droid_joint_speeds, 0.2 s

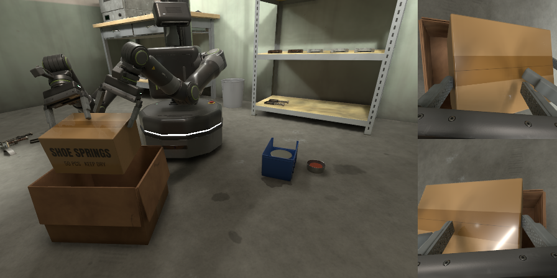R joints 55 23 86 40 -104 16, 694 -217 403, 50 33 -80, 17 -95 -28, 110. L joints 74 -8 60 26 -105 33, 671 -80 411, 21 -43 -88, -9 -90 42, 110. Torso joints 20. Camera 1341 294 616, -91 -9 -39, -8 100 -4

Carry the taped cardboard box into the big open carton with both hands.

[0.00, 0.00, 0.00, 0.00, 0.00, 0.00, 0.00, -0.01, 0.00, 0.02, 0.00, -0.01, 0.00, 0.00, 0.000]
